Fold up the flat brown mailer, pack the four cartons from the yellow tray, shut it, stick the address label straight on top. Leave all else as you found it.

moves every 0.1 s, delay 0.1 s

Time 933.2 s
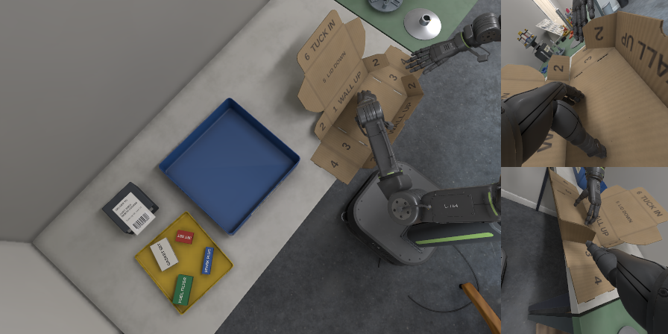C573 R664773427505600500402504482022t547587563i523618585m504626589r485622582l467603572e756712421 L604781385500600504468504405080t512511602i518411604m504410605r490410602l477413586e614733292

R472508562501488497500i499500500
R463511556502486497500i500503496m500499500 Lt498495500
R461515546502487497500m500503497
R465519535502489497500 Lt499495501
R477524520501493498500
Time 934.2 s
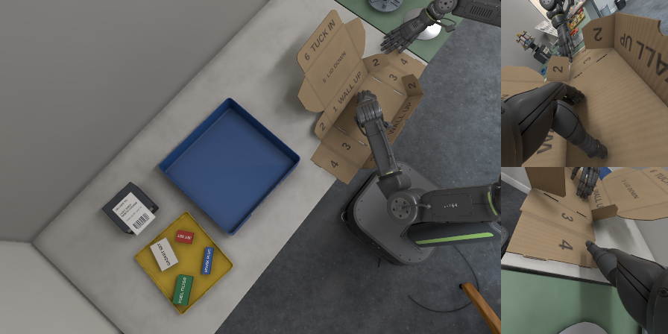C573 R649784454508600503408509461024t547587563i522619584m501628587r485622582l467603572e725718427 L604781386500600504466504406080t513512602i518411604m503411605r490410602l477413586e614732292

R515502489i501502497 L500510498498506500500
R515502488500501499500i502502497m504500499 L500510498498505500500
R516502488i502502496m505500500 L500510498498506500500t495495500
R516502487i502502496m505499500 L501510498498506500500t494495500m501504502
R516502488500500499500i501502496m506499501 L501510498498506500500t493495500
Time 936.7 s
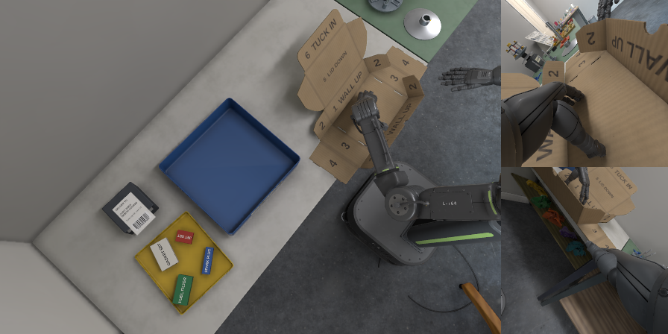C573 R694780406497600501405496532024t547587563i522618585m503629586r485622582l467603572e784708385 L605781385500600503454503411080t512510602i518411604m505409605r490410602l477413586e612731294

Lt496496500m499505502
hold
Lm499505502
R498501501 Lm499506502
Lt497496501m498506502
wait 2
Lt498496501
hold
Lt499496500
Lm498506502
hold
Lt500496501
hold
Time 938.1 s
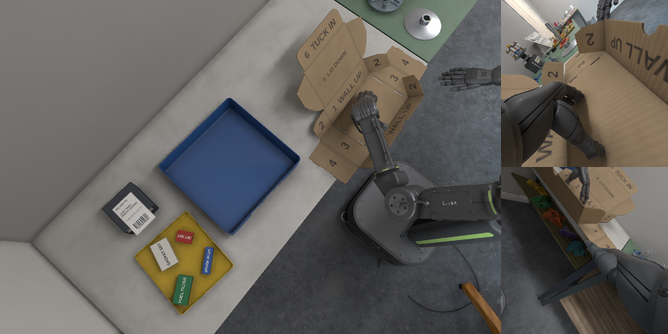C573 R694780406497600501405497532024t547587563i522618585m503629586r485622582l467603572e784708385 L605781385501600503453503412080t511510602i518411604m503409605r490410602l477413586e612731295

Lt501497501
hold
hold
Lt502497501m499507502
hold
hold
Lt503497500
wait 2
Lt503497501
Lt504497501m498508502
R499501501 L500510498
R500511504500499501500 L503510495
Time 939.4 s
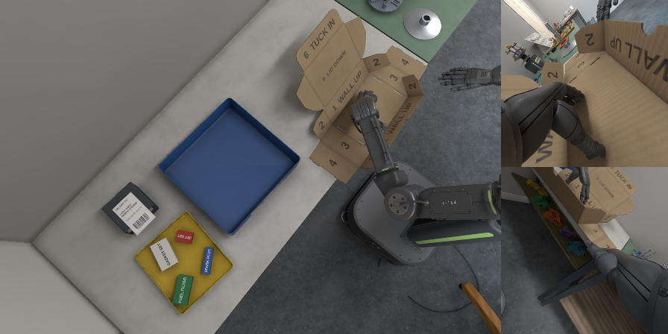C573 R694780406497600501405497532024t547587563i522618585m503629586r485622582l467603572e784708385 L605781386501600503453503412080t512510602i518411604m503410605r490410602l477413586e612731295

R501524508500498501500 L506510493
R502534511500497501500 L510510490t505497501
R503537512500497501500 L512510489m501509502
R503527509 L512510489t508498501m501509502
R502515504 Lt509498501m504509502
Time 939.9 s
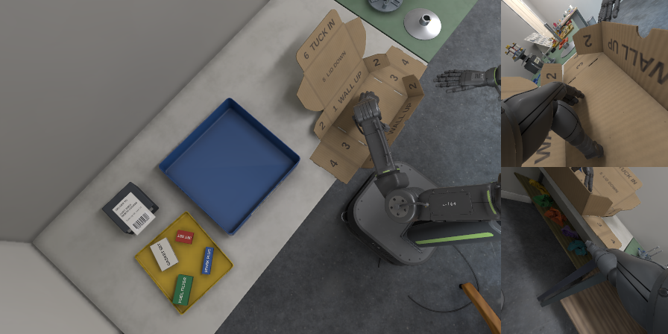C573 R694790410496600501404496529024t547587563i522618585m503629586r485622582l467603572e782711389 L606781384500600503453503412080t509509602i518411604m499409605r489410602l477413586e612731292

Lt509498501
Lt509498500m505509501
Lt509498500m504510501
hold
Lt510498501m504509502
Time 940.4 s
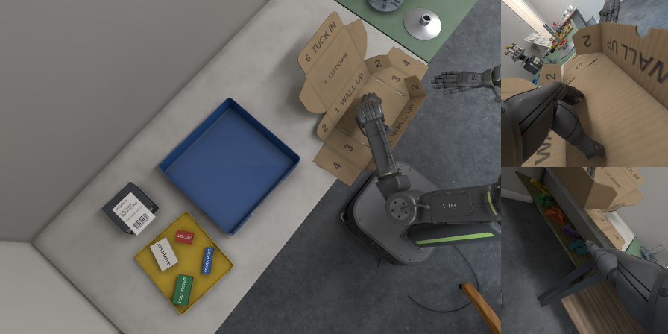C573 R695794411495600501404495529024t547587563i522618585m503629586r485622582l467603572e780712390 L608781383500600503453503412080t511509602i518411604m502411605r490410602l477413586e613732291

hold
R501499499 Lt510498501m504507503
R501499498 Lm503506503
hold
Lt508498500m503505502
hold
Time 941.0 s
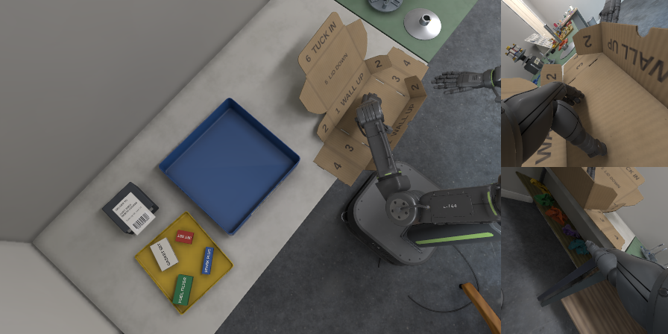C573 R695793410495600501404495529024t547587563i522618585m503629586r485622582l467603572e781711390 L608781383500600504453503412080t514509602i518411604m503412606r490410602l477413586e613732291

Lm503504502
Lt506498500
hold
Lm502503501
Lt505498501
Lt504498501
Lm502503501
Lm502502502
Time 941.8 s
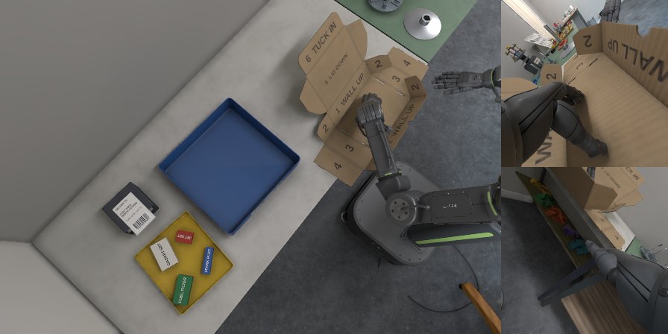C573 R695793410495600501404495529024t547587563i522618585m503629586r485622582l467603572e781711390 L608781383500600504454503412080t515509602i518411604m504412605r490410602l477413586e613732291

Lt503498500
Lm502501501
Lm502501501
Lt503498501m502501501
hold
Lt502498501
Lm502500501
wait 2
Lt502498500m502499501
R496500501500499500500 Lt501498500
R488500502
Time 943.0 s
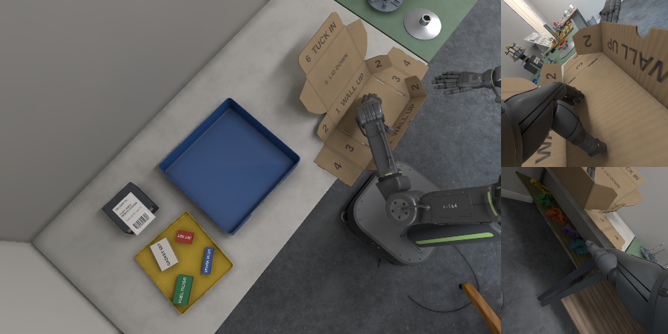C573 R695793410495600501404495529024t547587563i522618585m503629586r485622582l467603572e781711390 L608781383500600503454503411080t514508603i518411604m503411605r490410602l477413586e613732291

R479500504500498500500
R472500505 Lt501499501m503499501
R470499505500498500500
R472496505
R478492504 Lm503498501
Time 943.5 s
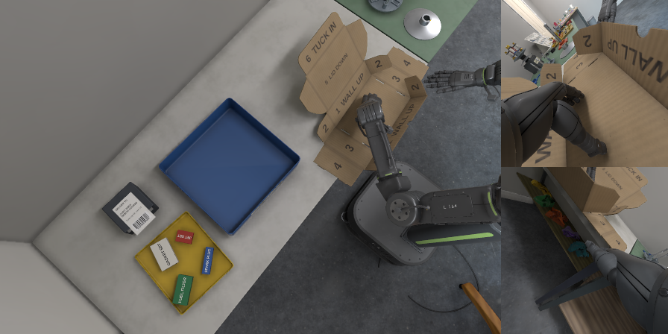C573 R687793412495600501404495527024t547587563i522618585m503629586r485622582l467603572e776716393 L608781383500600503454503411080t514508603i518411604m503411605r490410602l477413586e613732291

R487486503500499500500
R493482502500499499500 Lt500498500
R498479503500498499500 Lm503497500
R498477505499496498500
R498474511499491496500m500500499
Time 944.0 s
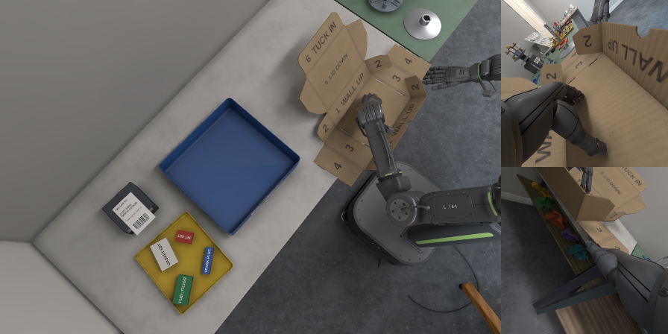C573 R681788413496600501403496525023t547587563i522618585m504628587r485621583l467603572e773717396 L608781383500600503454503411080t513508603i518411604m504411605r490410602l477413586e613732291

R497471517499487495500m499501498
R495468520499483494500m499502497
R494466521499482494500m498504496e488461553 Lm501500501
R492465520499480495500m498503496
R490465519500479495500m499504496 Lm500500501
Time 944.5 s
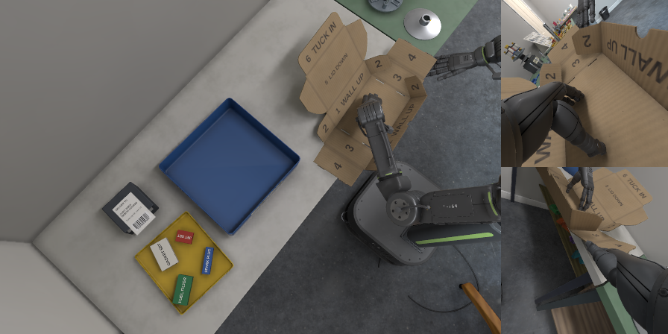C573 R681776419503600500400503506023t547587563i522618585m504627588r485622582l467603572e771705415 L608781383500600503454502411080t513508603i518411604m505409605r490410602l477413586e613732291

R486467516500479496500m500503496
R484471513500480497500m500503497
R485476509500483499500i501504495m501499501
R489484510500486500500 Lm499501501
R497494517500489501500i501504494
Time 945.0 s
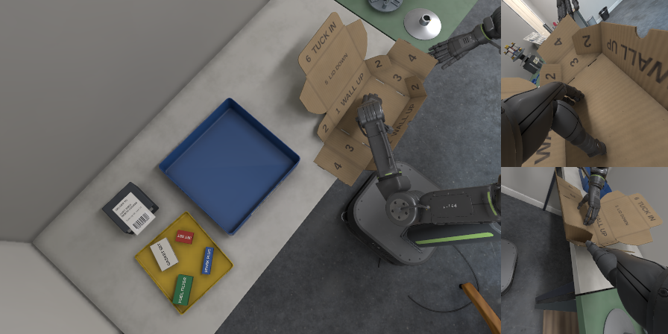C573 R676763425508600502403509477024t547587563i522617586m503631583r485622582l467603572e764696427 L608781383500600503454502411080t513508603i518411604m505409605r490410602l477413586e613732291

R504502527499491501500i501504494
R509504540499491502500i501504494
R506497544499490502500i501504494 Lm499501502
R496482535499489503500i501503494
R486469521499489503500i501503494 Lm499502502
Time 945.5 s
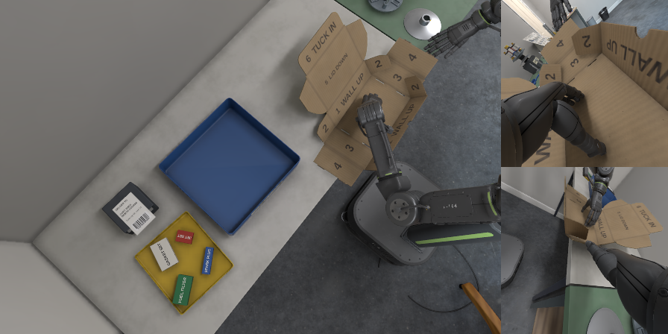C573 R677762438506600502407506463025t547587563i522619583m504629585r485622582l467603572e762695429 L608781383500600503453503412080t513508603i518411604m504409605r490410602l477413586e613732291

R481465509499491502500i500501498 Lm498502501
R483472502500494501500i500500499
R489483499500497500500i500499500
Ri500499500
Ri500499500
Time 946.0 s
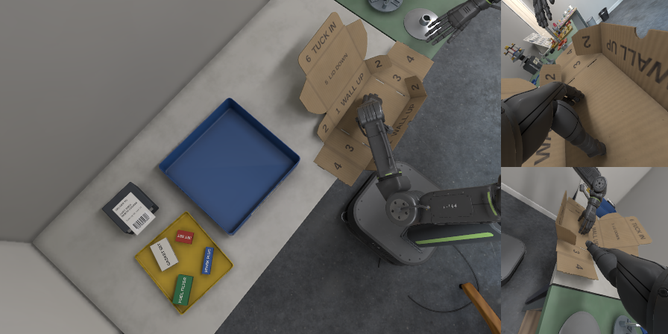C573 R671750443503600502412503452024t547587563i522619584m504629585r485622582l467603572e757696432 L608781383500600503453503412080t513508602i518411604m504410605r490410602l477413586e613732291

Ri500503496
hold
hold
Lm498502501
Lm498503501
R498501501i500499500
Ri500502497 Lt502498501
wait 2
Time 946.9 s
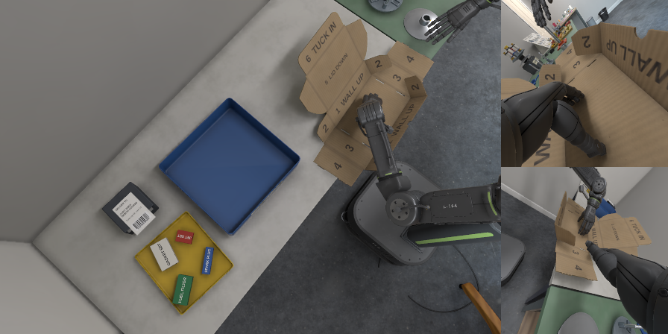C573 R671750443503600501413503452023t547587563i522617586m504629585r485622582l467603572e757696432 L609781383500600503453503412080t513509602i518411604m503410605r490410602l477413586e613732291

hold
Lm498502502
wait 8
Lt503498500
hold
hold
Lt503498501
Ri501503496
Rt507495502i500499500m500498502
Rt519475515i498490509m500490509r501496504l500499501
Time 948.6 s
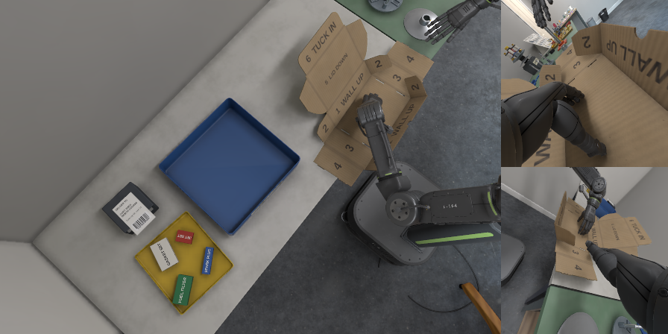C573 R671750443503600502412503452024t547587563i522618585m504629585r485622582l467603572e757696432 L609781383500600503453503412080t513509603i518411604m503410605r490410602l477413586e613732291

Rt513450531i497481515m500481515r502487511l502497504 Lm499502501
Rt486430538i497481513m499470516r503479515l505491509
Rt454427527i498483509m499472511r503476514l507490510
Rt454449511m500481505l507489509
Rt473473499r501490504
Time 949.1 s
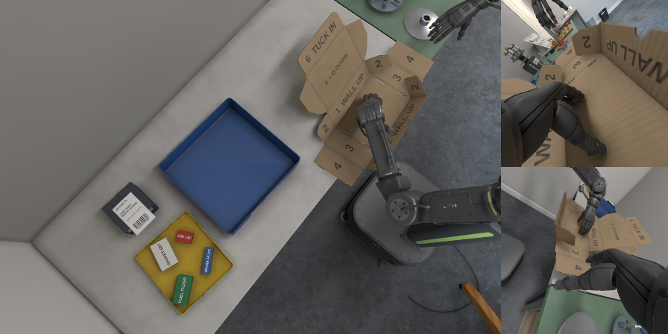C573 R671750443503600501412503452075t534506606i518593603m503594605r489597599l473594581e757696432 L609781383500600503453503412080t513509603i518411604m504411605r490410602l477413586e613732291

Rt489490497
Rt494496499
Rl501499501
hold
Rl500500501 Lm498501501
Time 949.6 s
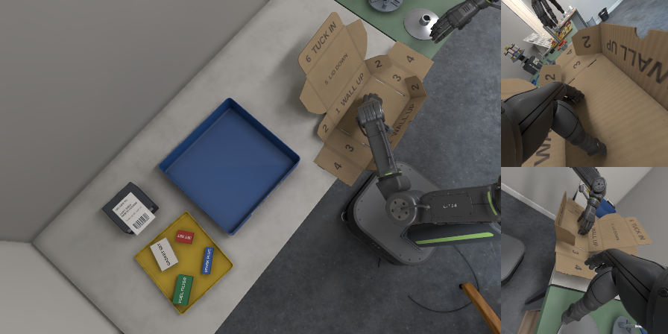C573 R671750443503600501412503452081t513489603i518589604m504590606r489591602l476588586e757696432 L609781383500600503453503412080t513509603i518411604m504410605r490410602l477413586e613732291

hold
hold
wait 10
R488500492500498500500
R476501483500497501500 Lm498501502
R461502473499496501500
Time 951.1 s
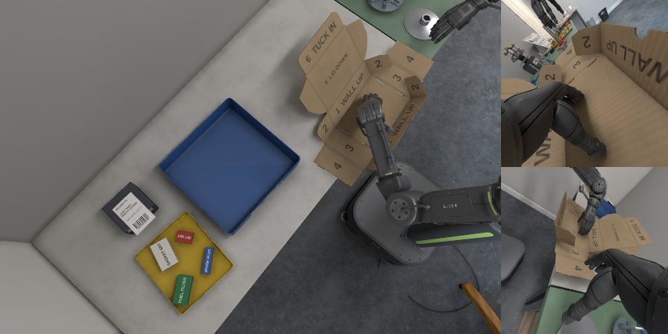C573 R669750442503600502413503451081t513489603i518589604m504590606r489591602l477586587e756697432 L609781383500600503453503412080t513509603i518411604m503410605r490410602l477413586e613732291

R451502467499495501500
R445502464499495501500
R443502462499495502500
R445503460499495502500 L498507498499495500500
R447503457499495502500e452520495 L497503498498490500500t503498500m498501501
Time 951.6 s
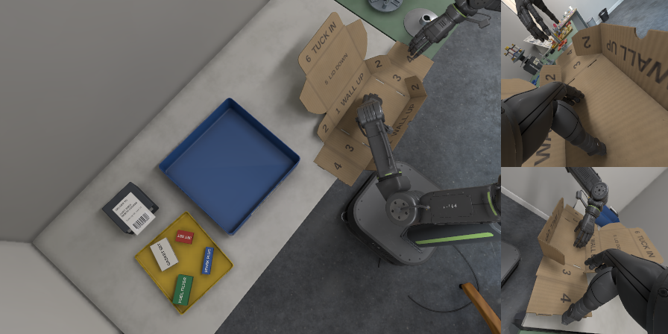C573 R648751428501600500417501445081t513489603i518589604m504590606r489591602l477586587e740710431 L609781383501600503453503412080t513509603i518411604m504410606r490410602l477413586e613732291

R450503454e454513496 L495498497498485500500
R453503451500497502500e455512494 L492493494498483500500t504499500m497503500
R456503449 L488492484499486500500t501501500
R459506448499498502500 L484493474499492501500t498503500m500501499
R463518452499498502500 L481496467t497503500m502499499
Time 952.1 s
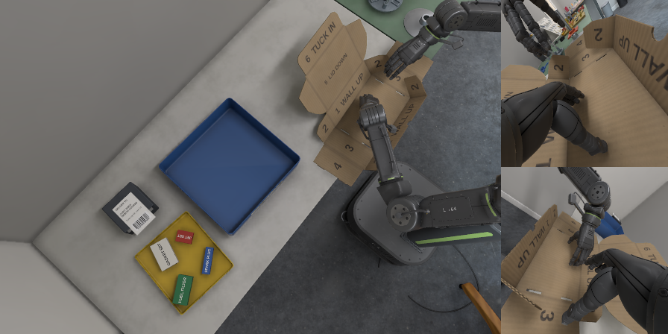C573 R627753408500600499419500441081t513489603i518589604m504590606r489591602l477586587e720717429 L605779380500600502470502405080t516508603i518411604m501412606r490410602l477413586e614733287

R469533460499498502500 L480498464
R479548472499499502500 L479498465499500500500
R488555482499500502500 L479498465
R495551490499500502500 L480497464499499500500
R499544495 L483496463499498500500
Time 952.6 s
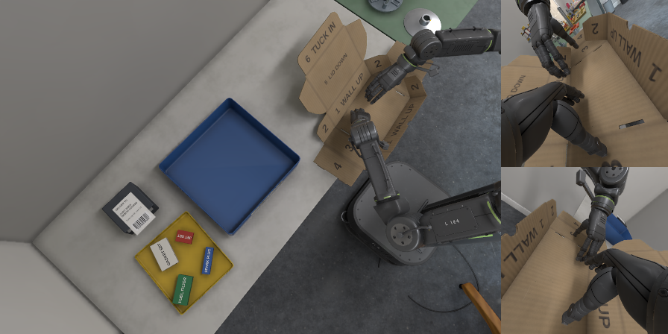C573 R616769394498600498421497439081t513489603i518589604m504590606r489591602l477586587e708725419 L596778365500600501471501404080t513510603i518411604m503411605r490410602l477413586e611729275

R501535499 L485494461499496500500
R502529499 L487492460499495500500
R502519500 L488490459500494500500
L489490459500494500500
L489490459500494500500
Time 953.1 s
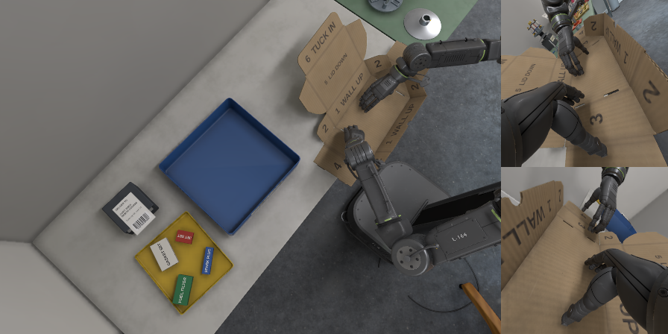C573 R616781393497600497421496439081t512488603i518589604m504589605r489591602l477586587e707728415 L590775348500600500478500403080t513510603i518411604m503411605r490410602l477413586e610723260

Rm500501500 L488491460499493500500e504479466
Rt501502501 L489491458500493500500
L492491455500492500500
Rt501503501 L498492448501489500500
L504494445502487500500
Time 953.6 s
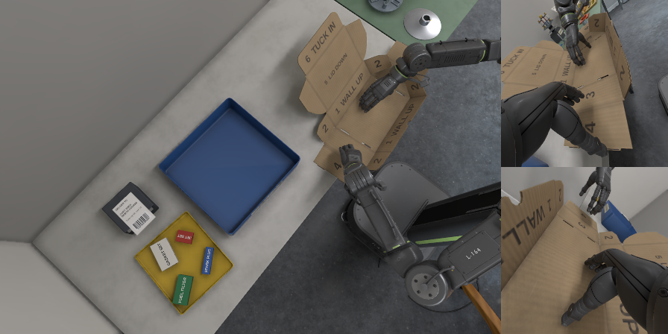C573 R616781393497600498421496439081t513488603i518589604m504589605r489591602l477586587e707728414 L585771330499600501488501401080t513510603i518411604m503411605r490410602l477413586e612713244

L508497449502487500500e516457459
Rt500504501 L509498459502489500500
L506499474
hold
Rt501505502m500501501
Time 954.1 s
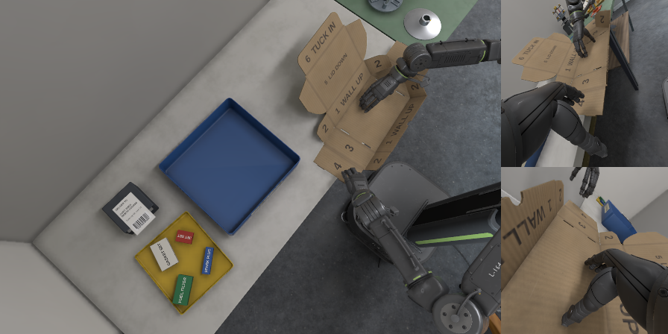C573 R616781393497600498421496439081t512488602i518589604m503589605r489591602l476586587e707728414 L588769312499600504504504400080t513510603i518411604m503411605r490410602l477413586e618696228

hold
L501500501
Rt501505501
hold
Rm499501500
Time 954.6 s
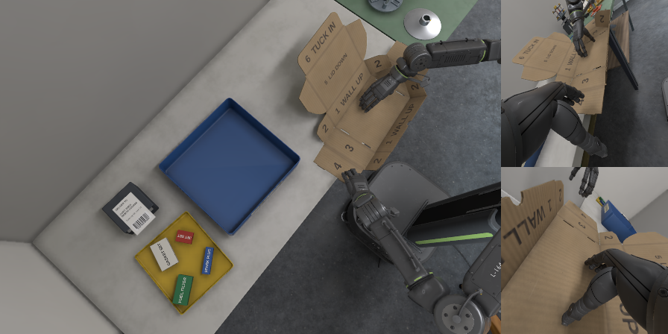C573 R616781394497600498421496439081t512488603i518589604m504590605r489591602l476587586e707728414 L588769311499600504504504400080t513510603i518411604m503411605r490410602l477413586e618696228

Rt501506502 Lt504499501i500498499m500499500
Lt527481502i501489495m500493499r499498500
Rt501507502 Lt547455492i502481489m500479494r498490496l498497498
Lt544433475i503477484m500471489r497483492l494490493
Rt502508502 Lt513426462i503481484m500472484r497475484l491486488
